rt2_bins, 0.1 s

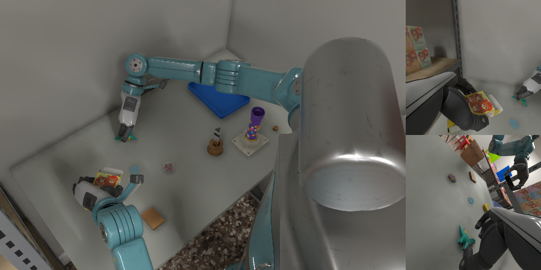R 546 -366 25, 25 1 -97, -2 100 0, 30, tips 16 16 107, 16 78 108, 6 44 74. L 517 -98 153, -3 -66 -75, -100 8 -4, 53, tips 16 -12 124, 21 -80 125, 5 -79 125. Base. Camera 268 312 940, 3 -61 -79, -99 -13 6

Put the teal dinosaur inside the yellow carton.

0 128 128 125 128 128 128 175 128 128 128 128 128 128 128 128 128 128 128 128 128 128 128 155 128 128 128 128 128 128 128 128 128 128 128 128
